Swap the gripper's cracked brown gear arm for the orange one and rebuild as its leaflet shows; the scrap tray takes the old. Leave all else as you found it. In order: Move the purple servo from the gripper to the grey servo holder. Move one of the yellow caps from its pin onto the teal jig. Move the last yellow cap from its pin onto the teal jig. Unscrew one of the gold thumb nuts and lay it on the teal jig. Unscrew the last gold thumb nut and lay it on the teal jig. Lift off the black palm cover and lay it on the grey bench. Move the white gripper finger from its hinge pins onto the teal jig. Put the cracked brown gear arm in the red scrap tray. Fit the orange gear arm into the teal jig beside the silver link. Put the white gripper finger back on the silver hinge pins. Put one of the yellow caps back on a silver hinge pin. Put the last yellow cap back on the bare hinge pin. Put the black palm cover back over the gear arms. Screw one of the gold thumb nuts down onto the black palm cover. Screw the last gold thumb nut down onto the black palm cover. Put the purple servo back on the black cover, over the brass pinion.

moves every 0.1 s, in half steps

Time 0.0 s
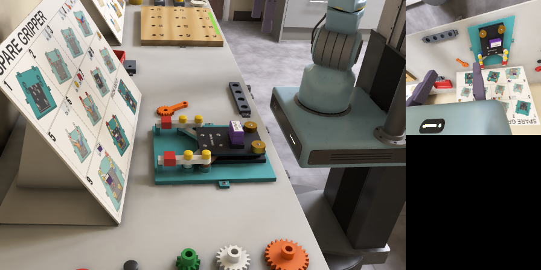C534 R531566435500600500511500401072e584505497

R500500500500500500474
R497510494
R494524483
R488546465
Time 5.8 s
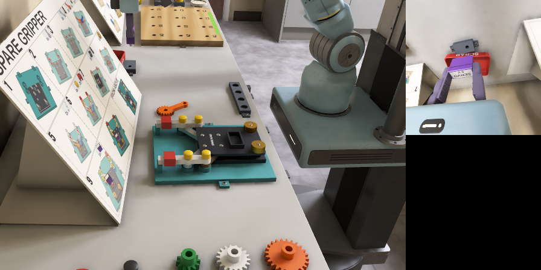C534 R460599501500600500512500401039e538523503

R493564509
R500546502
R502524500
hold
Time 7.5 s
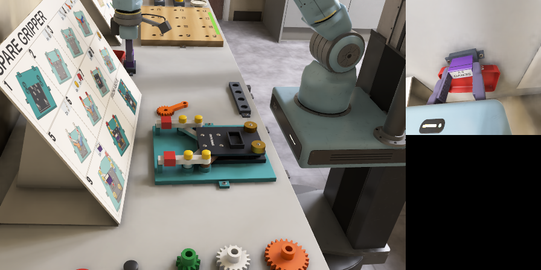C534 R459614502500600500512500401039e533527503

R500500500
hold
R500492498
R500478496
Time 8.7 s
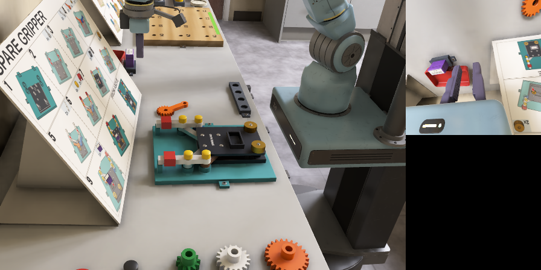C534 R470602479500600500512500401022e544521494

R549504400
R549504402
R549506398
R549506398
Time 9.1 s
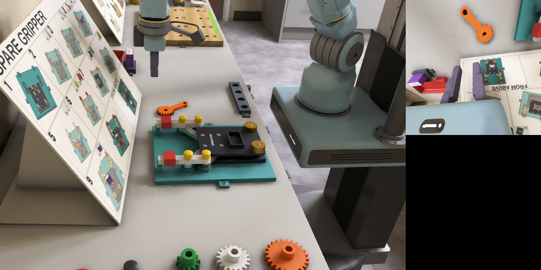C534 R480603457499600500512500401022e550521485

R549506400
R549504398
R549504398
R549506400
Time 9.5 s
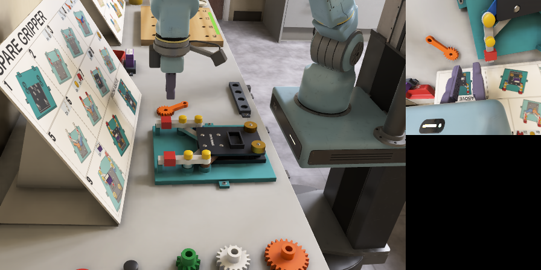C534 R490604435499600500512500401022e554523476

R551506398
R549506398
R547506400
R549506400
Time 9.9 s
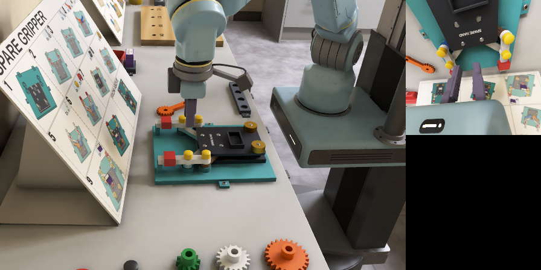C534 R500606413500600500512500401022e557528465

R542504413
R529502438
R516502466
R508502485
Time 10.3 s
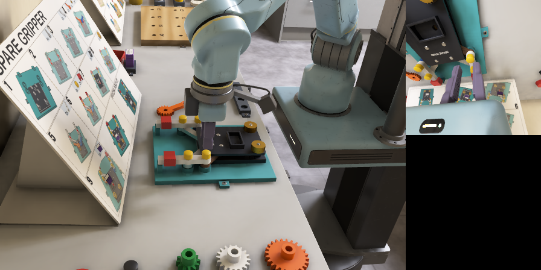C534 R507606399500600500512500401022e559533457

hold
hold
hold
R498512502
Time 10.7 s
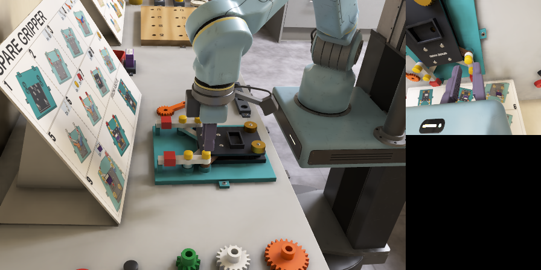C534 R508607398499600500512500401022e559533457

R498524502
R498530502
R498526500500500500487
R498516502
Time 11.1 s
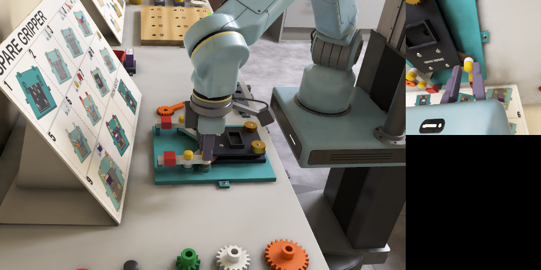C534 R507612398500600500512500401020e558535456

R500506502e506500495
R500500502
hold
hold
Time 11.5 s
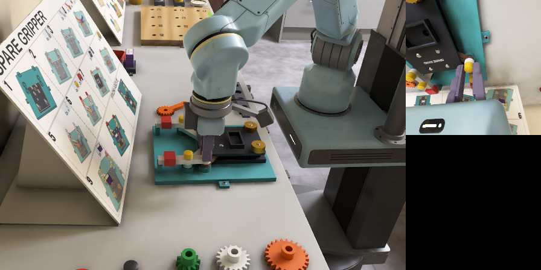C534 R507613398500600500512500401015e559535456

hold
R500494500
R500486500
R500476500
R500474500
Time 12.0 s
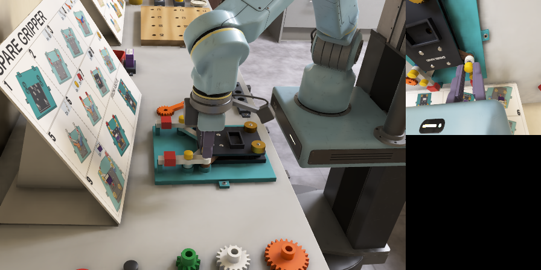C534 R507610398500600500512500401015e559534456

R502484500
hold
hold
hold
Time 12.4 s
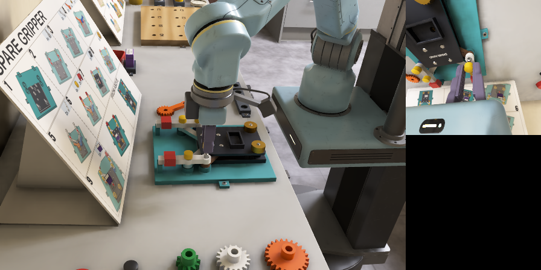C534 R507608398500600500512500401015e560533457

R487498512
R472496523
R454494539
R443494549
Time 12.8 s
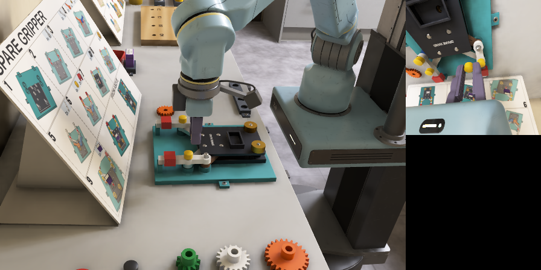C534 R500607404500600500512500401015e557533459

R452504542
R471522526
R487546512
R496562504
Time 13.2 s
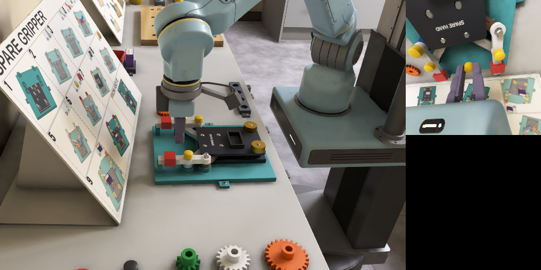C534 R495612410500600500512500401015e552534461

R500552500
R500532500
R500514500
hold
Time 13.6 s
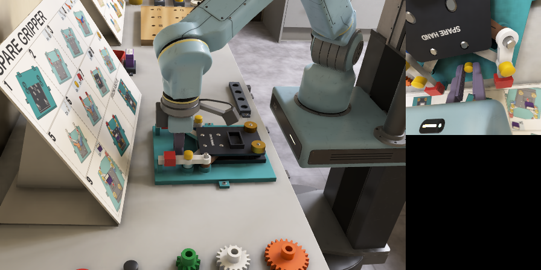C534 R495620410500600500512500401015e551536459

hold
hold
R500500500500500500510
R500500500500500500507
hold
